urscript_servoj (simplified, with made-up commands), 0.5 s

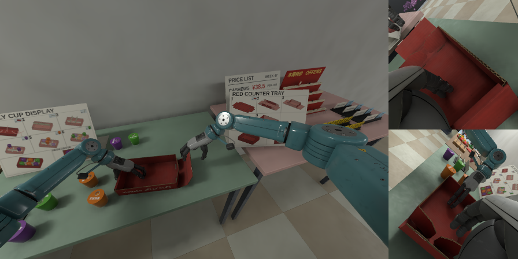R joints 83 28 -91 77 115 -51 -57, 512 -42 919, 0 11 -99, -2 99 11, 64, tips 15 9 125, 21 90 125, 4 86 125. L joints 51 41 -49 68 92 -74 -79, 504 265 818, 1 4 -100, -2 100 3, 96, tips 15 12 123, 22 -106 124, 4 -109 124. Torso joints 321. Base. Camera 147 -9 1387, 77 -7 -64, -9 -100 0
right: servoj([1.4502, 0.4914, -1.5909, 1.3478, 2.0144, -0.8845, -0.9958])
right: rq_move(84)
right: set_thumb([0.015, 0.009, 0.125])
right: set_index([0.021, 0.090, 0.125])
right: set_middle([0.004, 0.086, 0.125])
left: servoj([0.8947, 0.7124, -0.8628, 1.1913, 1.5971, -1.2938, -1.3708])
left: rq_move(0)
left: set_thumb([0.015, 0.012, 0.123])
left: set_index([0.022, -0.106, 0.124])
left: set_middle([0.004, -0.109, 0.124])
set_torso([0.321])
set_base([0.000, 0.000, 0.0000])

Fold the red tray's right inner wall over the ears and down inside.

right: servoj([1.3479, 0.5560, -1.5457, 1.2925, 2.0563, -0.9094, -1.1698])
right: rq_move(169)
right: set_thumb([0.015, 0.021, 0.125])
right: set_index([0.021, 0.071, 0.125])
right: set_middle([0.004, 0.070, 0.125])
left: servoj([0.9007, 0.7025, -0.8890, 1.1753, 1.5575, -1.2969, -1.3569])
left: rq_move(15)
left: set_thumb([0.015, 0.013, 0.123])
left: set_index([0.021, -0.106, 0.124])
left: set_middle([0.005, -0.093, 0.128])
set_base([0.000, 0.000, 0.0001])
